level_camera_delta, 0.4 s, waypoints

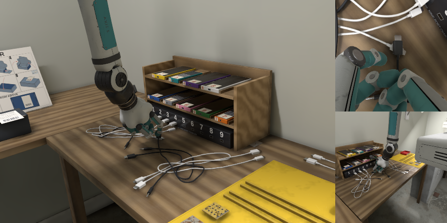R -85 424 968, 33 85 41, 62 14 -78, 22, tips 0 -23 146, -21 7 90, 12 17 146, 13 1 115, 11 -10 115. Base. Camera 459, -2 34 94, 100 7 0

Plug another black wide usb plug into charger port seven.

R519513509502453496499t500502498i501500502m500500500r499496496l502504496
